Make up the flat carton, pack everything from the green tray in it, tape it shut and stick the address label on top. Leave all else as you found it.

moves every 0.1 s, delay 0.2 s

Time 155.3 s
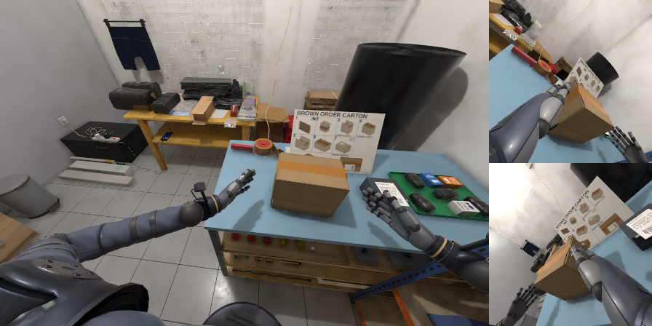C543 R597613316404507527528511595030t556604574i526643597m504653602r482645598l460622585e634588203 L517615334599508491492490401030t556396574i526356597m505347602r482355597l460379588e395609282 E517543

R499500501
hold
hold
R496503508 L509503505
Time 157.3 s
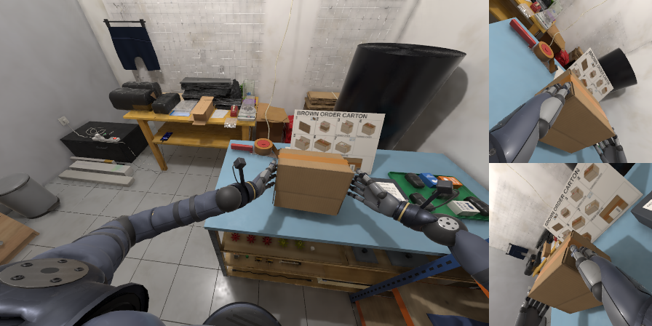C543 R585606337405506530530539587034t556604574i527646594m505659595r482648594l460622585e636589222 L542606345600506499501460408033t556396574i526354593m505342596r482352594l460378586e419614303 E517543

R492484508482496506500i500494506m499490511r500494506 L507482505482506500500i501507508m499508510r501507508e505473523
R491485508482496507500m499490511r500494506 L508483506482506499500i501507508m499511512r501507508
R491486509482496507500m499488512 L508485507481506499500i501507507r501507508l499498498
R491490510482496507500m499487513 L509488507481505499500m499511511
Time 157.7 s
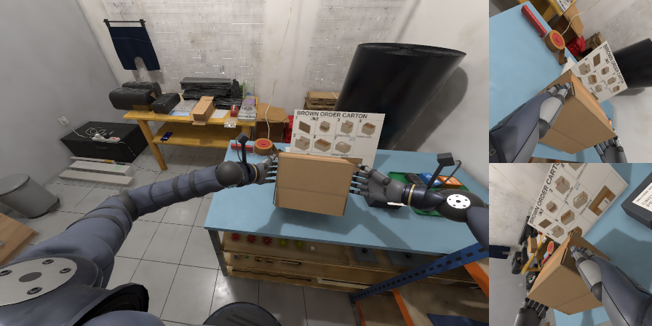C543 R587599341405509530529563572031t556604574i527643597m505656598r482645597l460622585e639579229 L542600349599510496503437423032t556396574i526355595m505344598r482354596l461379588e420601315 E517543

R490494511482496508500i500495505m499487513r501495506 L510491508482505499500m498511511l499498497
R490498512482496509500 L510496509482505498500i501505505r501506506l500498498
R491501513483496509500 L511499509481505498500i501505505m498510511l500499499
R491503514483496509500m499487513 L511501510481504498500l500501500
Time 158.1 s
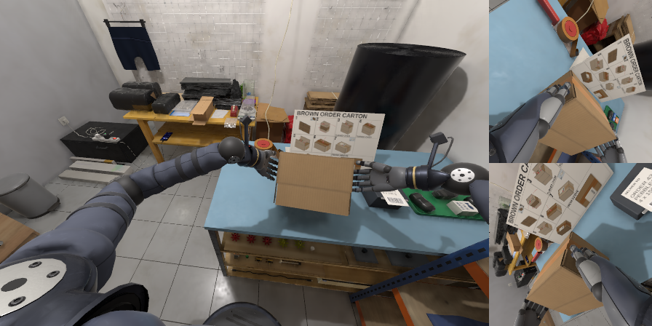C543 R588596345405513529527582551030t556604574i527642598m504655599r482644598l460622585e638576238 L542596354599514492507418443029t556396574i527358598m505346601r482356598l460377586e424593322 E517543

R491504514483497510500 L511502511481504497500r501505505l500501500
R491504514483497510500m499487513 L511503511481504497500l500501500
R491504514483498510500m499486514 L512504511481503497500m498511511
R492505515484498510500 L512504511482502497500
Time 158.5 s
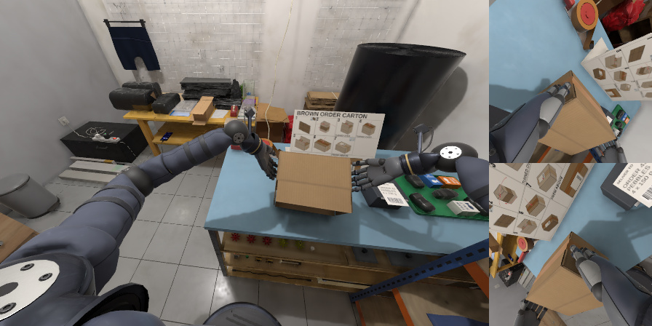C543 R589598351405516526523594527030t556604574i527642598m505655600r482644598l460622585e634574251 L543597361598516487511406467029t556396574i527358598m505346601r482356598l460378585e430589326 E517543

R491506514486498510500i501496504r501496504 L511505509483502497500
R490508512488499510500m499486514 L511508507485502496500m498510510r501504504
R490512509491499509500i500497504m499485515r501497504 L511511505488501495500i501504505
R490515507494499508500i500497504r501497504 L510514503491500495500m498511510
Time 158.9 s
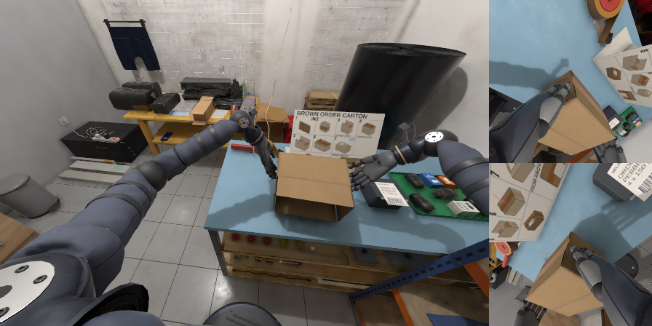C543 R590601357404517522518598501030t556604574i527642598m505655600r482644598l460622585e627572265 L545601367597517481516402492029t556396574i527358598m505346601r482356598l460378585e438587329 E517543

R490517506496500508500i500498503m499484516r501497504 L510517501493500495500i502503504m498511511
R490519505497500508500r501497503 L510519499494500494500m498512511
R492519504498500508500i500498502m498483516 L508518499495500494500i501503503
R499511502i500498503r501497503 L500511500i501503503m498512512
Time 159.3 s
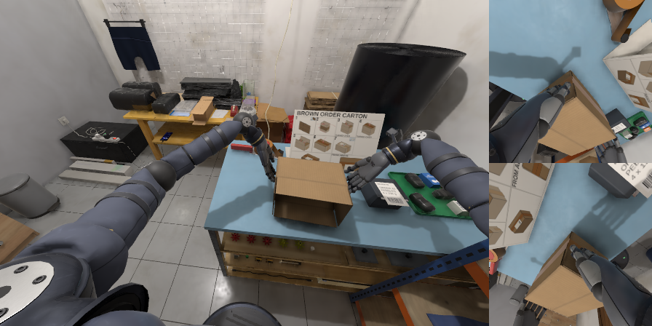C543 R590608360404517520515598488030t556604574i527643598m505655600r482644598l460622585e621573273 L545608370596517478519402505030t556396574i527357598m505346601r482356598l460378585e444588329 E517543

R506503499i500499502 L491503500m498512512r501504505e488507496
R508500497m499484514e500500500 L488501501i501502502m498511511r501503503e485506496
R508499497i500501498m500488510r499502497 L490500501i499498498m499509508r500498499e489504497
R505499498i500500499m501491508r499503496 L495499501i499497497m500507506r499496496e494504497
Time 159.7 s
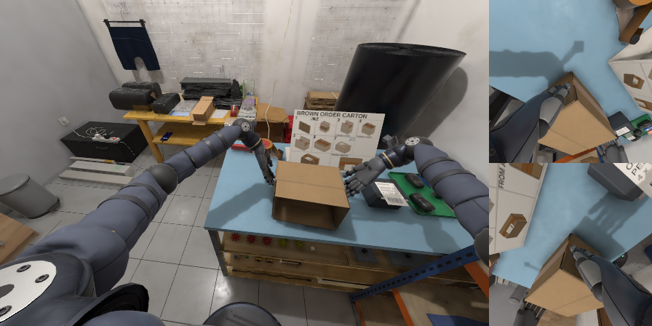C543 R593613360403515519513598485027t556604574i527642600m503649607r483642601l460622585e618575276 L543613371596515477518402508026t556396574i528359600m503350605r483359601l460378585e443590328 E517543

Ri500499500m501494505 Li499497496m500502502r499496496e498504498
Ri500504495m501497502 L501499499499499498500m501501501r500498497
Rm501500499 Lm501500500r500497496
R499499500m500502498 Lm501499499
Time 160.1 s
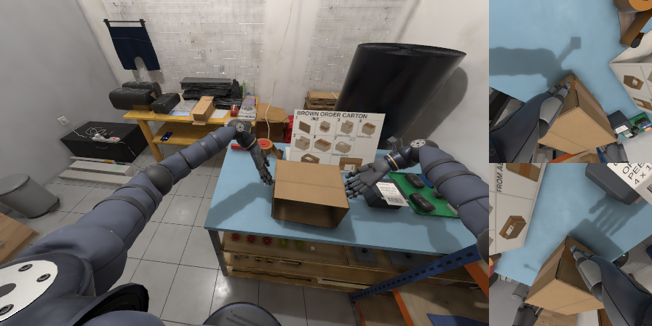C543 R595613360403513520510598486021t556604574i527639602m503640615r483644598l460622585e618574275 L541613372597513477515401509025t556396574i527357598m503356611r483357600l460378585e441591328 E517543

Rm500502498 L500500500m501499499
Ri500499500m500502498 Lm501500500
Rm500507493 Lm500499499
R500500499i500503496m500508492 L499500499501500500500m500498499
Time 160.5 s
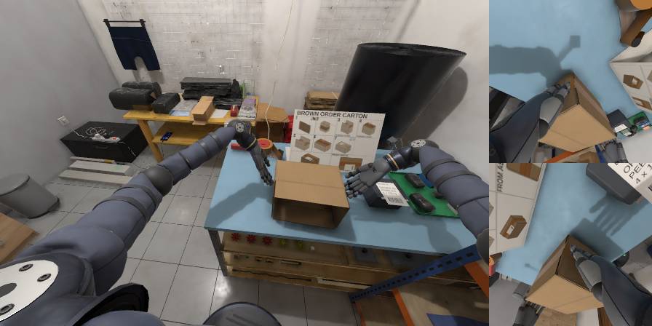C543 R595613360403512520509599486023t556604574i526641600m504643612r482645597l460622585e618574276 L541612371597511478514401509027t556396574i527357597m504352608r483357600l460378585e441591328 E517543

R500502497504500499500m500507493 L499502497504500499500m500496496
R499504494508500498500m500504496 L498504495507500498500m500496496
R499506490512500498500i501504495m500503498 L497505491512500497500m500497496
R498506488516500497500 L497507488516500497500
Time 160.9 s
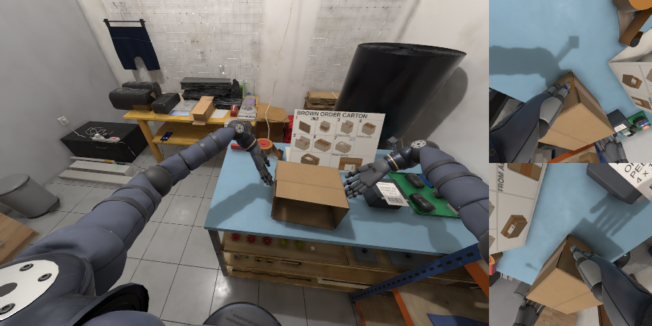C543 R595613360403511520509599487026t556604574i526639602m504650605r482645597l460622585e619575274 L541612371597511478513401508028t556396574i527357596m504350606r483357600l460378585e440592327 E517543

R497507487517500496500 L497507487517500496500
R497507487518500496500i500499500 L497507487518500496500
R497507487518500497500i500503496 L497508488518500496500
R497508487517500497500 L497508488517500496500
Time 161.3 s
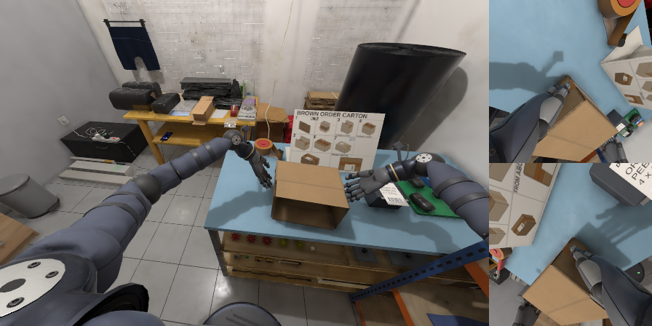C543 R594616355403511522513599507029t556604574i527641600m504654602r482645597l460622585e628580261 L540615367597511480509401488029t556396574i527357596m504347602r483357600l460378585e431596323 E517543

R498508487517500496500 L497508487517500496500e481506488
R498508488517500496500 L496508487517499496500
R497507487517500497500i500499500 L496508487517499496500
R497508487518500497500i500503497 L497508488517500496500
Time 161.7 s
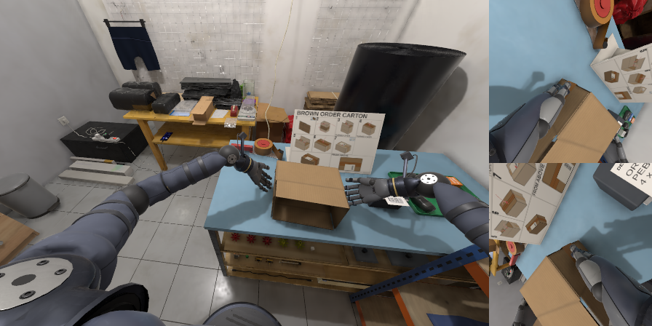C543 R593620349404510525519591537029t556604574i526641600m504654602r482645597l460622585e633585247 L538619361598510483502409458030t556396574i527357596m504347602r483357600l460378585e423600317 E517543

R498508488518501496500e503507475 L497508488517500496500
R497508488517501497500e501508477 L497508487517500496500
R497508487517500497500i500500499e499511478 L497508487518500496500
R496508487517500496500i500500499 L497508488518500496500
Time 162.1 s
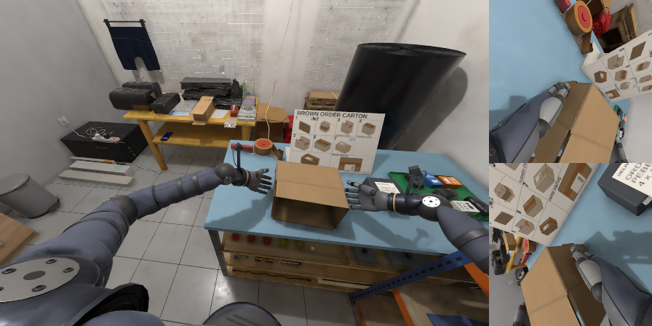C543 R591623344404509528524576560029t556604574i526642600m504654602r482645597l460622585e634588235 L537623356599508486497423436030t556396574i527357596m504347602r483357600l460378585e417605311 E517543

R497508487517500496500i501500500 L497508488517500496500
R497508488518500497500i501503496 L498508488517499496500
R497509488518500497500 L498508487517499496500
R497509488518500496500i500500499 L497508487517500496500
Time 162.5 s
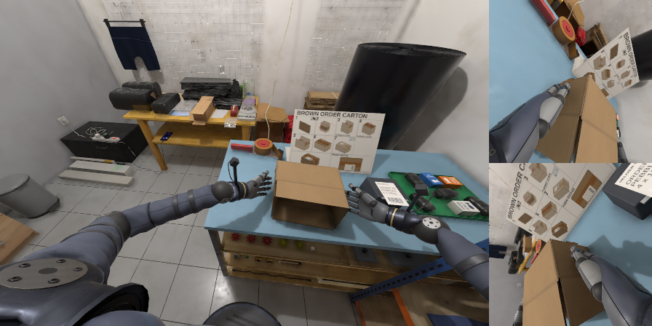C543 R590626339405507530528559576028t556604574i526640601m504654602r482645597l460622585e633594226 L536626351599507487494441419030t556396574i527357596m504347602r483357600l460378585e414612301 E517543

R497508488517500496500i500499500 L497508488517500496500
R496508488517500497500i500503496 L498508488517500496500
R495507489516500497500 L500508489515500496500
R492506492513500498500 L503507490512499497500
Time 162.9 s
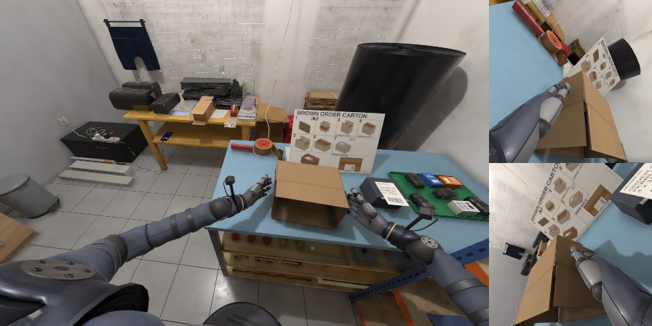C543 R589629334405504531531535589028t556604574i526639602m504654602r482645597l460622585e626605218 L535629345599504489491465407030t556396574i527357596m504347602r483357600l460378585e414621289 E517543

R487504498508500499500 L511503492508499498500
R483502501e494506501 L516501494
R485501502501499500500i501503496m500497503 L514500496r500499499
R487500501i501501498m500496504r500499502 L511500496500501499500r499500499
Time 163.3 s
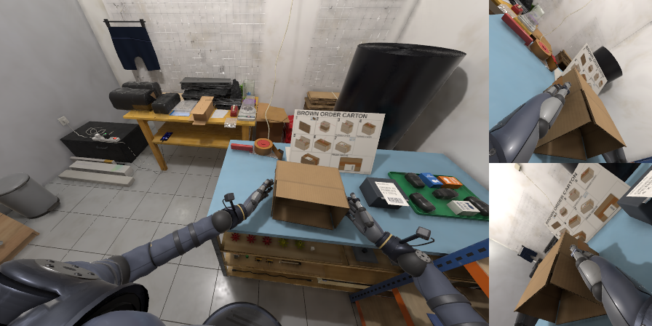C543 R585632330405501532532513594029t556604574i526640601m504654601r482645597l460622585e617615214 L537632340599502490490487401030t556396574i527357596m504346601r483357600l460378585e419628279 E517543

R489500500i500500499m500496504r500499502 Li499501502
R490500500i500500499m500495506r500498503 L507499496r499504504
Ri500497503m500496505 Li499503504m500505507r499505504
Ri501499500r500496505 Li499505506m500506507r499502501
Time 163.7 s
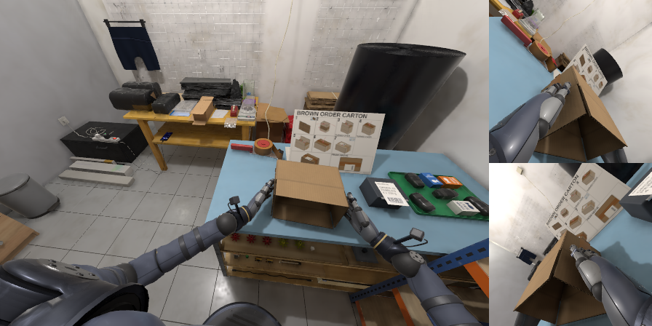C543 R583633331406502535535511593032t556604574i527644596m504657597r482647594l460622585e617616213 L539633340600503494494489401033t556396574i527354593m504342596r483353596l460378585e423631276 E517543

R492496500499495501500i500496503m500494507r499495505 L506496497498505499500i499505506m500508509r499505504
R492482501495495502500i500499499r499495506 L507481498493505499500m500509510r498502500
R492467503490495504500i500496502m500493508 L508466499489505500500i499505506m501507509r499505503e490482535
R491466504486494505500i501497501r500495506 L508464500486505501500i500505506m502507509r499503500e490477543
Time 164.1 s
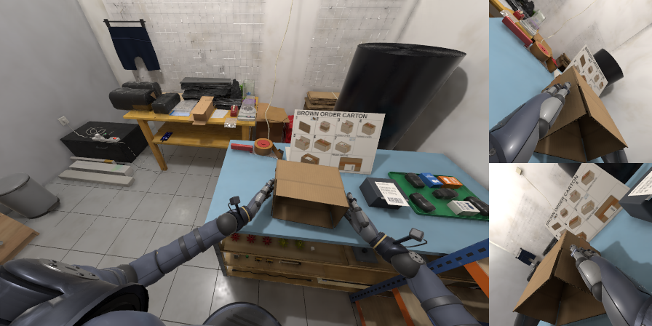C543 R583632331407502536536512593032t556604574i527644596m504657597r482647595l460622585e617616213 L539632340600503494495488401032t556396574i527355594m504343597r483355597l460378585e423631276 E517543

R492471506484494505500i502499498 L508471503484506502500m502509510r499500498e492475544
R493477508483495505500i502500498m501492509 L509478504482506502500m501509510r500501500e495475544
R494481508483496506500m501492510r501494507 L509481504481506502500i499506507m501509511r500501501e498474542
R494483508483496507500m502491511r501493508 L509483505481506502500i499507507m500511512r500501502e500473539
